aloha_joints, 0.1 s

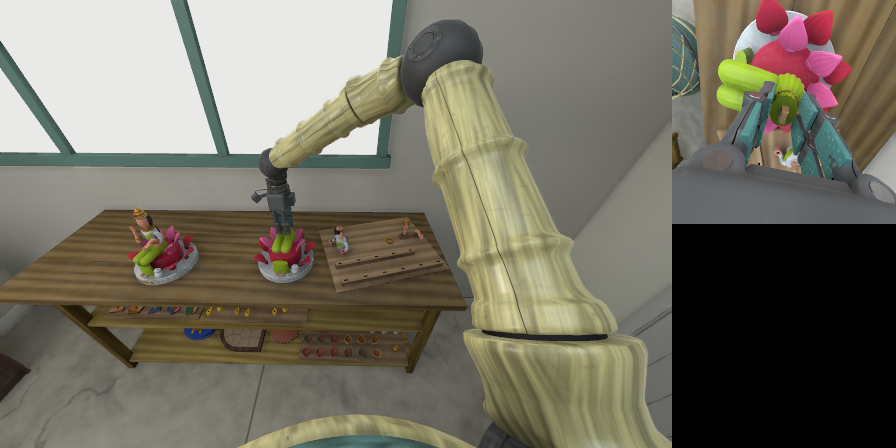R joints 126 14 34 89 -44 -55 -25, 821 -72 176, -1 0 -100, 92 -40 -1, 30. Torso joints 641. Base. Head -19 38. Camera 133 -28 703, 75 -25 -61, -32 -95 0
[2.196, 0.236, 0.601, 1.545, -0.770, -0.965, -0.439, 0.27, 0.641, 0.000, 0.000, 0.000, -0.329, 0.660]

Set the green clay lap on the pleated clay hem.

[2.176, 0.230, 0.610, 1.547, -0.792, -0.949, -0.424, 0.17, 0.642, 0.000, 0.000, 0.000, -0.328, 0.660]
